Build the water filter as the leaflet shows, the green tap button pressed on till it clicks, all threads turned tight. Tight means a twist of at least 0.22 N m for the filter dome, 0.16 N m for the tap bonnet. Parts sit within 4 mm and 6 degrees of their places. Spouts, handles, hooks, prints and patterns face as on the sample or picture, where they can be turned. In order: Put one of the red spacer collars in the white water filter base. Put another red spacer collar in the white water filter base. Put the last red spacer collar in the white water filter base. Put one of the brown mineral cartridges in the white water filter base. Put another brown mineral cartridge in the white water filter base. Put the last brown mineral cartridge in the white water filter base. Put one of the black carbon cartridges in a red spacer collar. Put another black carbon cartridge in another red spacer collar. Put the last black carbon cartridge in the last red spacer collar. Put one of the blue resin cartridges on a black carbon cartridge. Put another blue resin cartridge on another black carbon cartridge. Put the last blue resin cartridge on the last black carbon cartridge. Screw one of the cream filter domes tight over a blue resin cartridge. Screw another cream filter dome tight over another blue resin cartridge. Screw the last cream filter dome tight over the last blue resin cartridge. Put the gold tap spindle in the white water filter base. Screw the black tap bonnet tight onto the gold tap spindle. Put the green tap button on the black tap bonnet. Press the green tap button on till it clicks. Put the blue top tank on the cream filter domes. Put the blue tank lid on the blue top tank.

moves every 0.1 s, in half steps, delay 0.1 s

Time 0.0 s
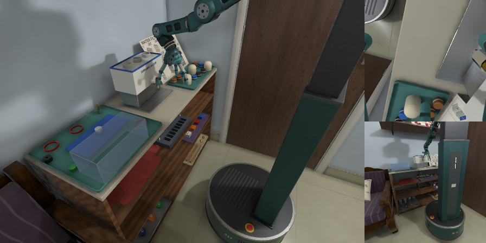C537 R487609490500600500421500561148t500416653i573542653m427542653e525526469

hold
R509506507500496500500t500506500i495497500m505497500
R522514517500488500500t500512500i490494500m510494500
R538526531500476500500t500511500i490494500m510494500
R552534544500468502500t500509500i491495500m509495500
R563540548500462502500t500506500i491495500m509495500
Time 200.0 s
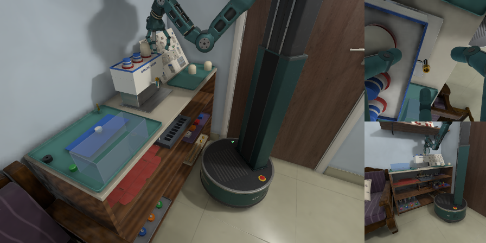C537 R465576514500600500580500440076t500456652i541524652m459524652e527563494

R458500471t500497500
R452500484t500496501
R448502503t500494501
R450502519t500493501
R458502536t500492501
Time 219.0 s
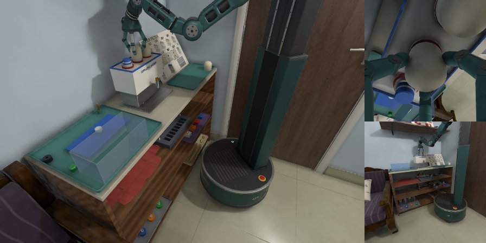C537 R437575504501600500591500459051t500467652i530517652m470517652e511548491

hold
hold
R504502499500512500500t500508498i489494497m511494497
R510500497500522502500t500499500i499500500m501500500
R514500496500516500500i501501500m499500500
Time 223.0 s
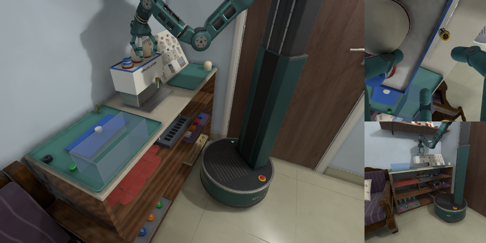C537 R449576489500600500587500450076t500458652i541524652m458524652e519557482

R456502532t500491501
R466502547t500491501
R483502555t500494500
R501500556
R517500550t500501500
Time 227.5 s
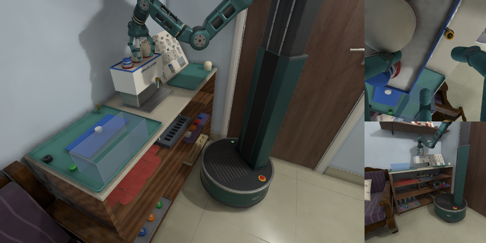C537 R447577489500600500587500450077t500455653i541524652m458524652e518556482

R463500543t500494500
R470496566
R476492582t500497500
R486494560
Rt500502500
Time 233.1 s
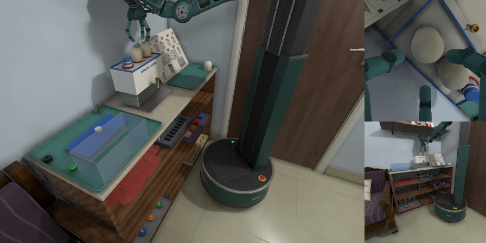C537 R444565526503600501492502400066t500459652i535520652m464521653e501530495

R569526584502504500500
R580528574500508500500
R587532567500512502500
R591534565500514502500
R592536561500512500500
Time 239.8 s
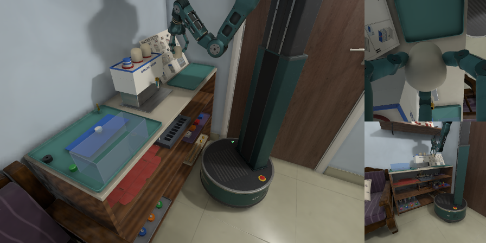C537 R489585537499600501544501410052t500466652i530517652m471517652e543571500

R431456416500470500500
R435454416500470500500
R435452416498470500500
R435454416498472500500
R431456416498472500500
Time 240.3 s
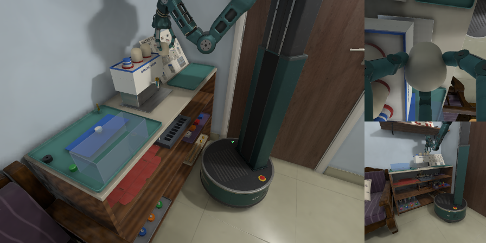C537 R471573515500600500567501426052t500466652i530517652m471517652e529564494

R427458419498470500500
R420464424500468500500
R412472431500468502500
R405480438500468502500
R402490446498468500500
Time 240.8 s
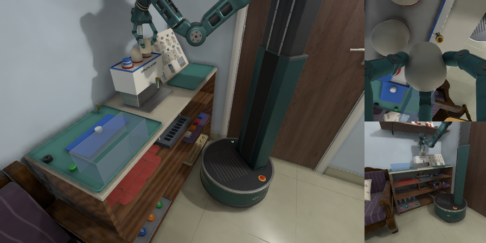C537 R450564494500600501585500447052t500466652i530517652m471517652e514552485

R399500452498468500500
R415510465498474502500
R441518479501482504500
R467518492
R488510500500496502500
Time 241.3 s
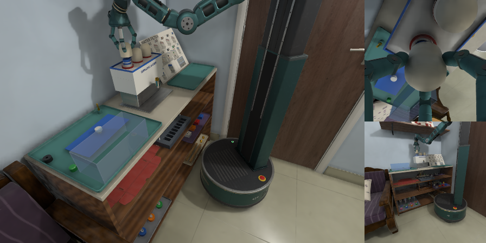C537 R429566485501600501595500468052t500466652i530517652m471517652e504539481

hold
R502500502498500502500
hold
hold
R500504500
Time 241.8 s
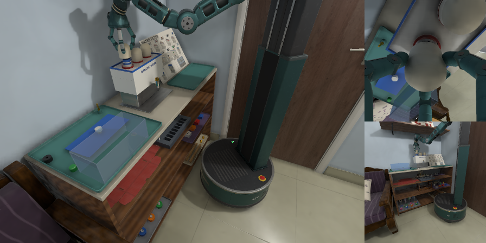C537 R428566485499600500595501468052t500466652i530517652m471517652e504538481

R502510500
R504520499
R502526500
R500526498
R500522498
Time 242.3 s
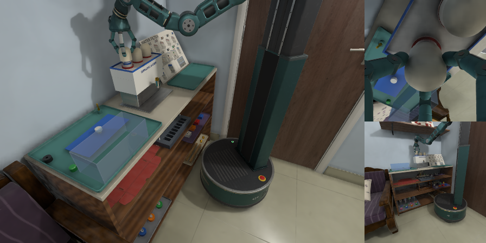C537 R428571485499600500595501468052t500466652i530517652m471517652e505540481

R500516500
R500512500
R500510500
R500508500
hold
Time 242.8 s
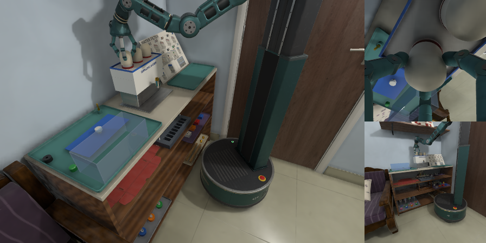C537 R429575484500600500595500468051t500466652i530517652m470517652e507542481

hold
R504500501t500508498i490494497m510493497
R508500501500500498500t500499500i499500500m501500500
R514500500i501501500m499500500
R520500501t500499500i502501500m499501500
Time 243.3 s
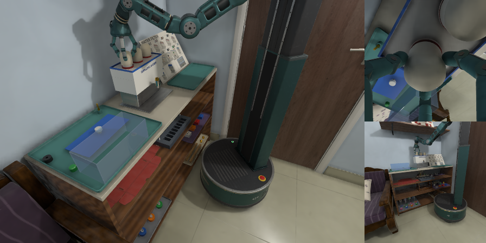C537 R429575484500600500595500468054t500464652i530517652m470518652e507543481

R530500510t500500499i502501500m498501500
R539502517t500502499i503502500m497502500
R547504520t500498499i508504500m493504500
R552502515t500497499i510506500m490506500
R555502501500498498500m492505500
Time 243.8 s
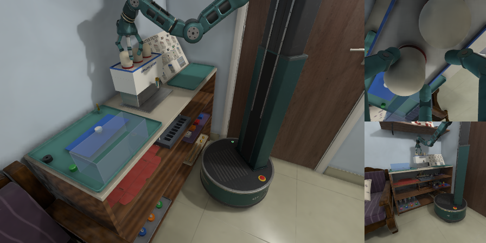C537 R437575489499600500595501468069t500453653i535520652m465520652e511548483

R553502487t500499499
R545502472
R535502459t500503500
R520502449
R503502441
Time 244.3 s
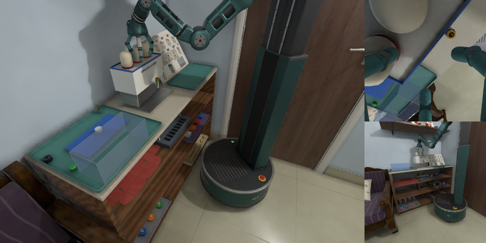C537 R448575485500600500595500468079t500453652i542524652m458524652e518556481

R485502443
R470502451t500496501
R456502471t500495501
R450502486t500494501
R448502505t500493501
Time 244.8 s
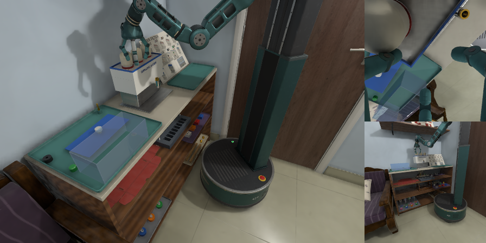C537 R443575472500600500595500469077t500456652i542524652m458524652e516553475

R450502521t500492501
R458502538t500493500
R470502550t500495500
R489500556
R505500554t500501500
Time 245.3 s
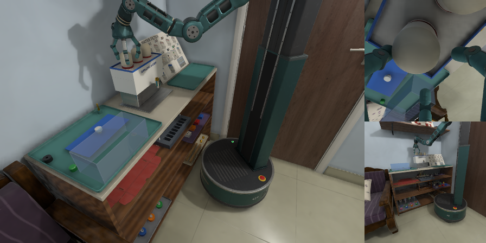C537 R433576479500600500595500469083t500447653i542524652m458524652e509546478

R522500548t500502500
R535500536t500504500
R543500521t500504500
R547500506t500505500
R549502488t500506499
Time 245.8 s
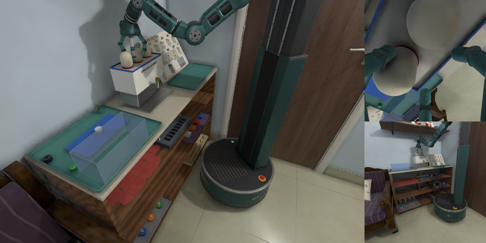C537 R440576489500600500595500469083t500447653i542524652m458524652e513551483

R545502474t500507499
R535500457
R520500449t500503500
R501500445
R485502447
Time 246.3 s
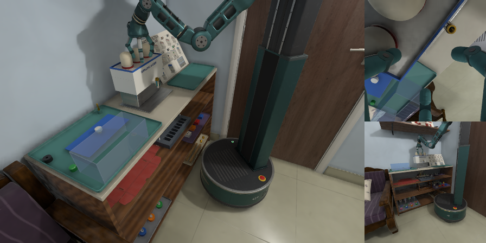C537 R449576481500600500595500468077t500456652i542524652m458524652e519557480

R468502456t500497501
R456502469t500495501
R448502487t500494501
R446502503t500492501
R448502523t500491501
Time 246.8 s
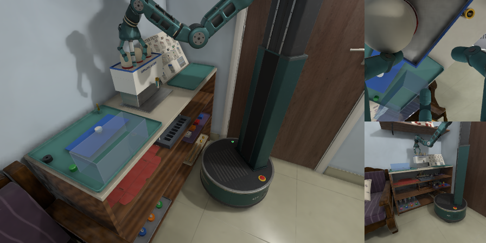C537 R441576472500600500595500469076t500457652i542524652m458524652e515552475

R456502538t500491500
R472502550t500493500
R489500556
R507498554t500501500
R520498548t500503500
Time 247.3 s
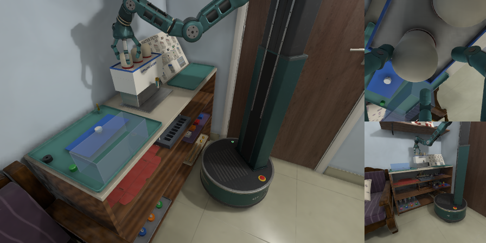C537 R433577482500600500595500469084t500446653i542524652m458524652e510546479

R532502532t500504500
R543502519t500505500
R547502504t500506500
R549500490
R545500472t500507499
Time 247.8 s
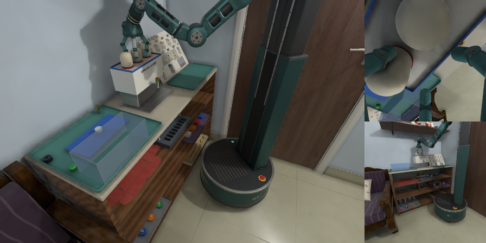C537 R442577489500600500595500468082t500448653i542524652m458524652e515553483

R535500455t500506499
R522500433
R506500419
R469502427t500499500
R433502452t500497500
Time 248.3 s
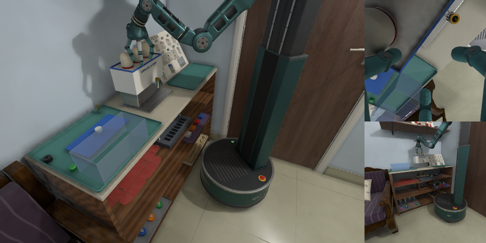C537 R449577474500600500595500469077t500455652i542524652m458524652e520557477

R414500493
R417498531
R436494567
R460490582
R482492561
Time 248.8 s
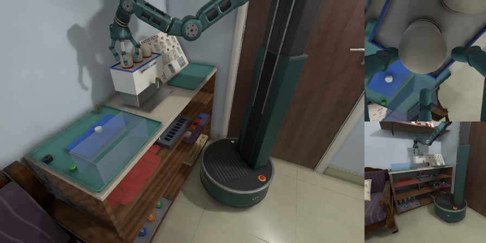C537 R430577479501600500595499469079t500453652i542524652m458524652e508544477

hold
hold
hold
hold
hold
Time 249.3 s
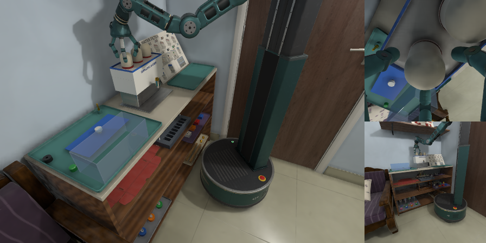C537 R429576484500600500595500469079t500453652i542524652m458524652e507542481

R510504501
R522506501
R529506508
R533502518
R539500523t500499500
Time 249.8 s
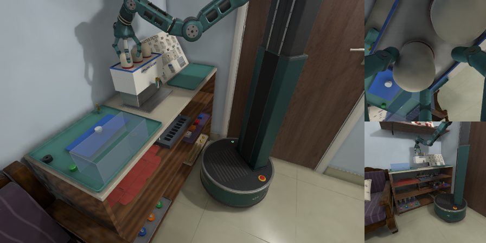C537 R433577486500600500595500469080t500451652i542524652m458524652e509546481

R549502522t500501500
R555502507
R555500491t500504501
R545500470t500504501
R533500455
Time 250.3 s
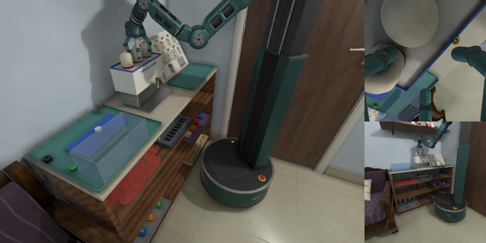C537 R446577488500600500595500469080t500451653i542524652m458524652e517555483

R515500446
R499502444
R479502448
R464500456t500497499
R450500472
